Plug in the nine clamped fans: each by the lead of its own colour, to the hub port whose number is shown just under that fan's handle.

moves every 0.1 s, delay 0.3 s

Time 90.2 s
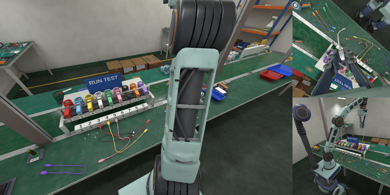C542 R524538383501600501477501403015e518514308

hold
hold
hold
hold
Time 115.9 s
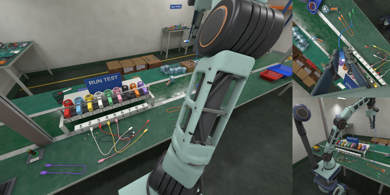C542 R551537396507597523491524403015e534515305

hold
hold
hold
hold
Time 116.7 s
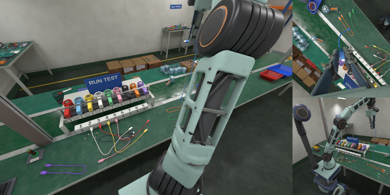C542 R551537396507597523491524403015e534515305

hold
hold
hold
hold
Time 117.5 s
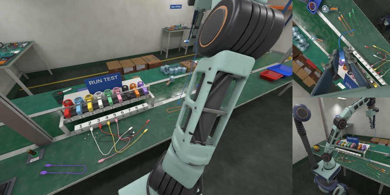C542 R551537396507597523491524403015e534515305

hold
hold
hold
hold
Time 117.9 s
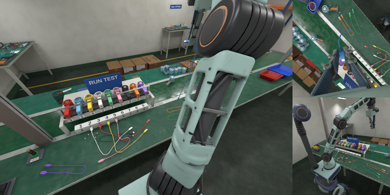C542 R551537396507597523491524403015e534515305

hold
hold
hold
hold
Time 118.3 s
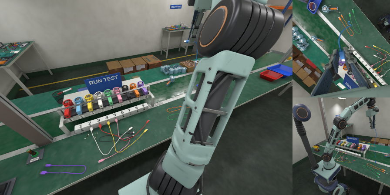C542 R551537396507597523491524403015e534515305

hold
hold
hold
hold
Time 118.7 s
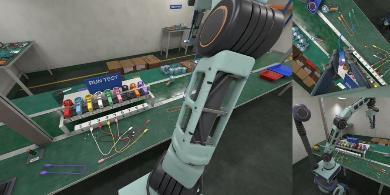C542 R551537396507597523491524403015e534515305

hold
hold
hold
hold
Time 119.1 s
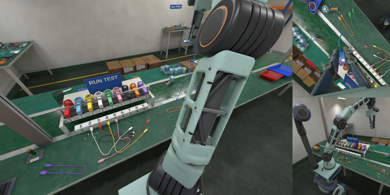C542 R551537396507597523491524403015e534515305

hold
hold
R494502499500501500500
R486505497500502500500
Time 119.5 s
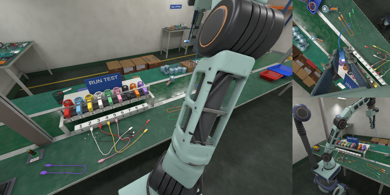C542 R551537396507597523491524403015e534515305

R474509495499503500500
R464514494499505501500e489491484
R454518493499507501500
R450520491498507501500
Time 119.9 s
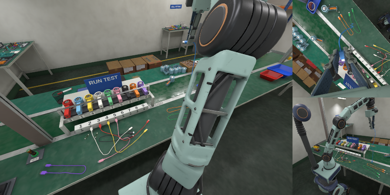C542 R548539395507597523490524403015e532514303

R445521491498507501500
R446521492498507502500
R447520491498507502500
R447521491498508502500
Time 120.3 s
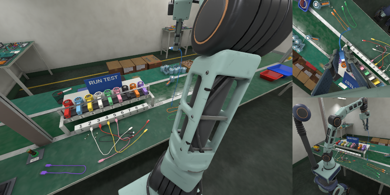C542 R530546392508597521481522404015e526510296

R446521491499508502500
R446521491499507502500
R445521491498507502500
R446521491498508502500
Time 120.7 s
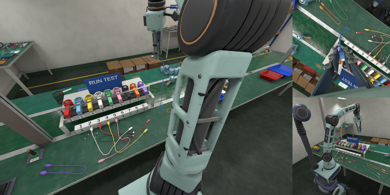C542 R507555389509598517469519407015e519508294

R446521491499508502500e492505516
R448522489499507502500
R452524486499507502500
R454528482498508502500
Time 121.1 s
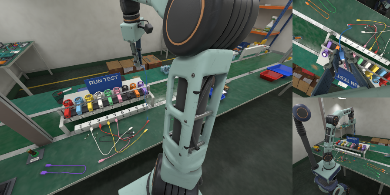C542 R483564385509599514459517411015e515509297

R461531477499508502500
R465534473499508502500
R467536469499507502500
R468537468498507502500
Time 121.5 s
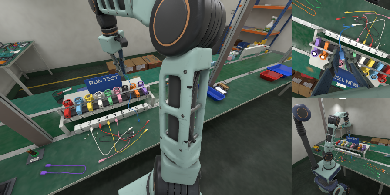C542 R462575379509599512448515416015e510511303

R469537468498508503500
R469537468499508503500
R469537469499507502500
R469537469499507502500e488506510
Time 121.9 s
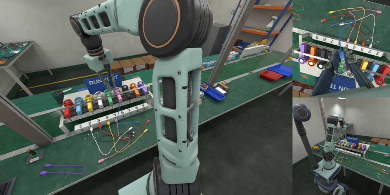C542 R447591367508599509439512422015e506511302

R469537469499507502500
R469537468499508502500
R469537468499508502500
R469536469499507503500
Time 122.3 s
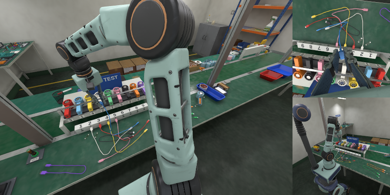C542 R433607353506600507430510429015e501513304

R469537468499507503500
R469537470499507502500
R469538476499508502500
R469539484499508503500
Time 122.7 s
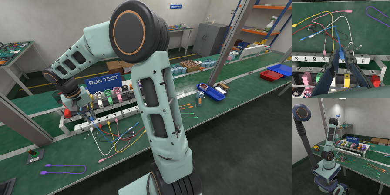C542 R419624339505600506422507438015e491517309

R469541495500508503500e469526516
R470543506500507503500
R471544515500507502500
R473542521500506502500
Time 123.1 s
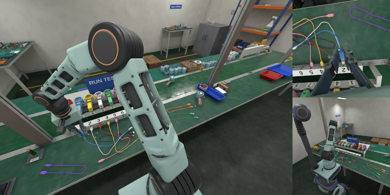C542 R406640329503600504415504447015e478525313

R477539524500505502500
R482535526501504502500
R488526525501502502500
R493516520
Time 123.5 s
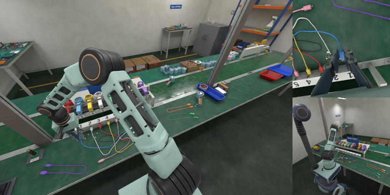C542 R393659334501600503410502456015e464540320

R497508514
R498504508
hold
hold
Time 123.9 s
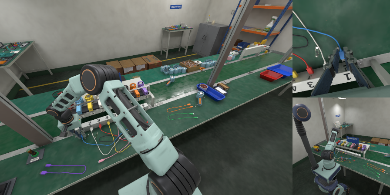C542 R388671343500600503409501459015e458551325

hold
hold
R500499501
R499499502
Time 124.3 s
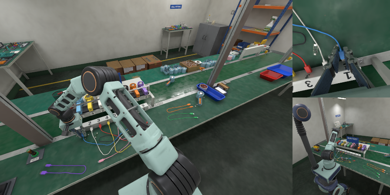C542 R387672345499600504409501459015e458553326

R497498504
R496499504
R497499504
R497500505
R498500506
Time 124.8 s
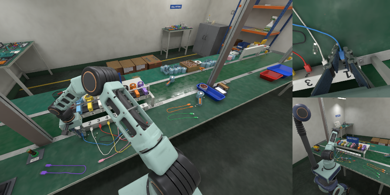C542 R386672346499600504409501459015e458553326

R498501506
R497501507
R497501509
R496501510
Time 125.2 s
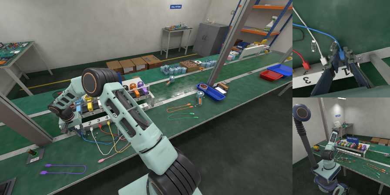C542 R385671348499600504409501459015e457555327

R495501512
R495501513
R495501514
R495501514
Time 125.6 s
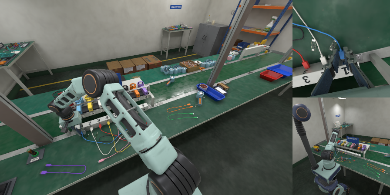C542 R385671349500600502409501459015e456556327

R494501516
R499501501500500500500
hold
hold
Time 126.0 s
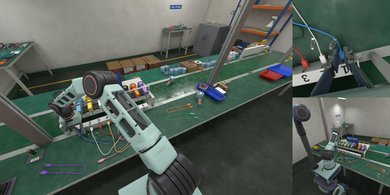C542 R384671350501600501409501459015e456558328

hold
hold
hold
R500500500500500500512
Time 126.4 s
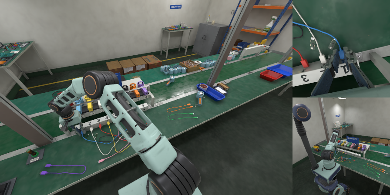C542 R384672350501600501409501459015e456558328

hold
hold
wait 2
R501498499
R502494499500501500495
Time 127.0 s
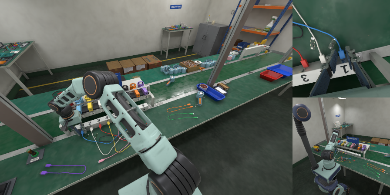C542 R384672350501600501409501459027e456558328

R509490500500503500500
R519489502500507500500
R532490506500512500500
R544491510500517500500
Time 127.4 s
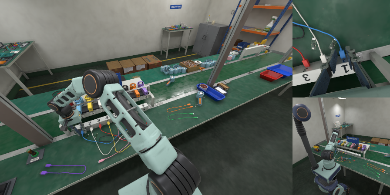C542 R385670350501600501408501460027e457556327

R553493513499521500500
R559496515499523500500e535474503
R562497517499524500500e535476502
R561497516499524500500e533478499
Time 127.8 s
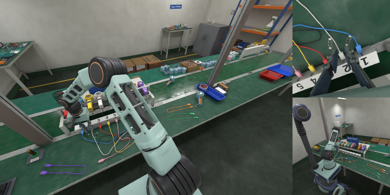C542 R400666353501600502402501479022e465546327

R561497516500524499500e531480497
R560497517500524499500
R560497517499524500500
R561497517499524500500
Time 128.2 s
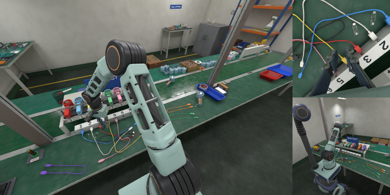C542 R427664359500600501401500515022e480535327

R560497516500523499500
R559497516500523499500
R554497515500521500500
R545498513500518500500
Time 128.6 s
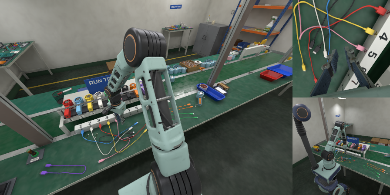C542 R454663367500600500413500550022e493528326

R533499509500513499500e515498500
R520499506500508499500
R509500503500504499500
R503500501
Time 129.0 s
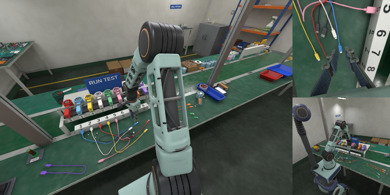C542 R475662372499600500432499573022e503524324

hold
hold
R498504499500500500500
R496509498
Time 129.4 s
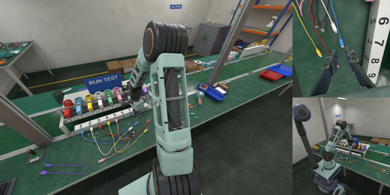C542 R479662373500600500436500577022e506524324

R494516496500501500500
R492522495
R491523495500501500500
R493520497
R496515499
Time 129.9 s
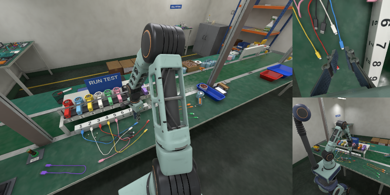C542 R478665372500600500436500577022e504526326

R499511499
R500507500
R500504500
hold
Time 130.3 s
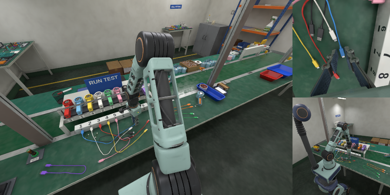C542 R475674371500600500437500577022e500530330

hold
R500500500500500500478
hold
hold
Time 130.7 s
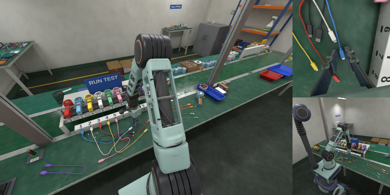C542 R475676371500600500437500577022e499532331

hold
hold
hold
hold
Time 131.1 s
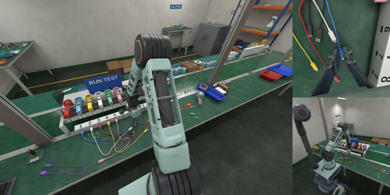C542 R475676371500600500437500578012e499532332

hold
R501496501
R500491501
R497483498500498500500
R494474495500495500500
R487463490500492500500
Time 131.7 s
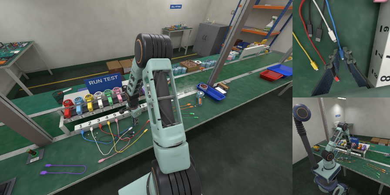C542 R475675371500600500437500577011e499531331

R481456485499489500500
R477452482500487500500
R474452480500485500500e505479469
R470457477499485499500e503483473
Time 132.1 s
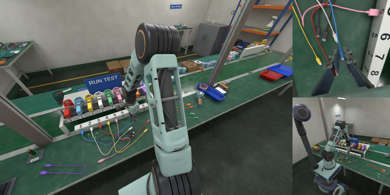C542 R471662368500600501430499572011e501525324

R466464476499485499500
R460475473499484500500
R456485471500485500500
R452493470500485500500
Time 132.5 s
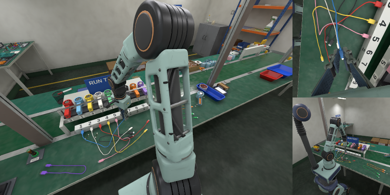C542 R459643359501600501416500555011e502516310

R448497468500485501500
R447499468500485501500
R449499468500485501500
R449499468500485501500
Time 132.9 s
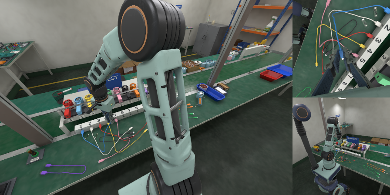C542 R439637346501600501406500534011e497514305

R448498467500484501500e475512506
R449498468500485500500e474514507
R450499472500485501500
R456500483500485501500
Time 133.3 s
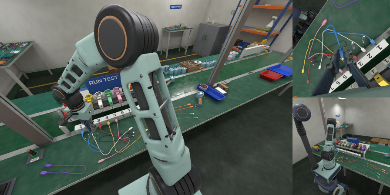C542 R417636333500600502401500512011e487517306

R465500500500485501500
R475501521500485501500
R484503540500485501500
R490505552500486501500
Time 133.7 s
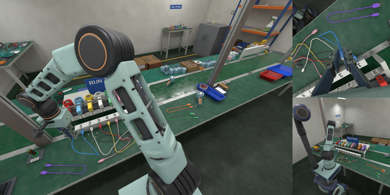C542 R397636323500600502401500489011e475524309

R493506556501487501500
R493509553501490501500
R492510547501493501500e493527522
R492510536e493525517
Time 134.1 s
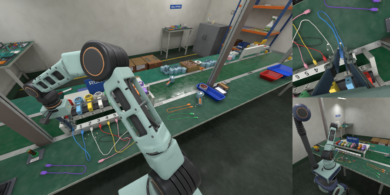C542 R390637341499600501405499467011e469533317

R493509526e492520511
R495506516
R496503508
hold
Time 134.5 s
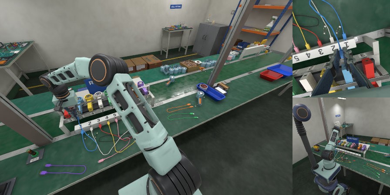C542 R387641359498600501409499459011e466544327

hold
hold
R500500500
hold
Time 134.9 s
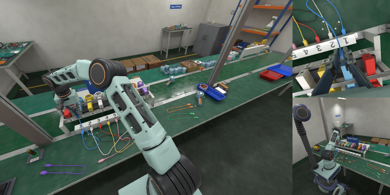C542 R385642363498600502409499459011e464548328

R499500502500499500500
R498501504500499499500
R498501505
R498501505
R498500506500499500500
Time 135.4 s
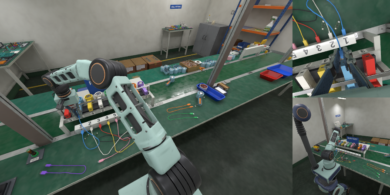C542 R385642363498600502409499459011e464548328

R497500506
R497500506
R496500508
R496501509
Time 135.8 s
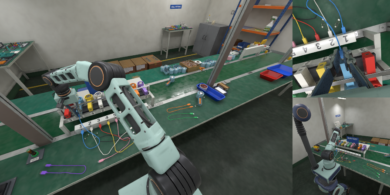C542 R384643365499600502409500458011e462551329

R495501511
R495501512
R494501514
R494501513
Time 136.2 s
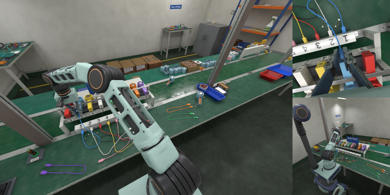C542 R384642366500600500409500458011e461554330

R493501516
R492501517
R493501517
R499502501500500500500
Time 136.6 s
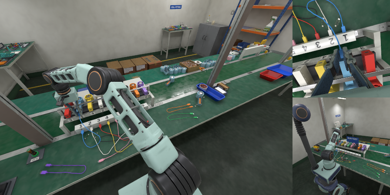C542 R383642367501600499409501458011e459556330

hold
hold
hold
hold
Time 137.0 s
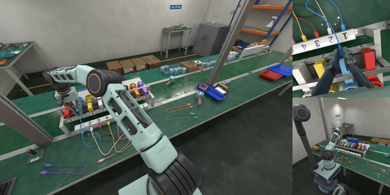C542 R382643369501600499409501458011e458558330

hold
R500501499500500500512
hold
hold
hold
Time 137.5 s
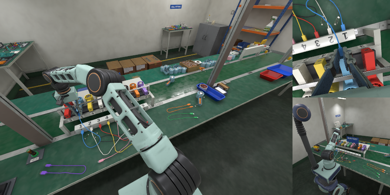C542 R383643368501600499409501458011e459557330

hold
R500496500
R501491499
R504485498500501500500
R509481497500503500500
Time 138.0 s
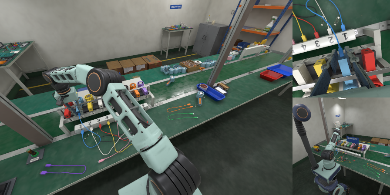C542 R383643368501600499409501458023e459557329

R520482497500507500500
R531488497500511500500
R545498498499516500500
R554507498499520500500
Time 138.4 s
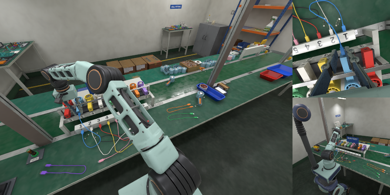C542 R385637367501600499408501460023e461553329

R560514498500523500500e540469495
R559518497500523499500e535474494
R559522497499523499500
R559524497499523499500
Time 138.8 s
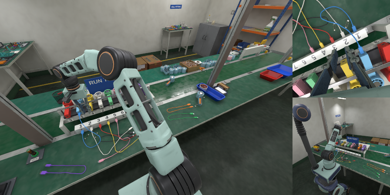C542 R403636366500600499402500482023e476538327

R558525498500523499500
R558524498500523500500
R559524498500523500500
R557523498500522499500
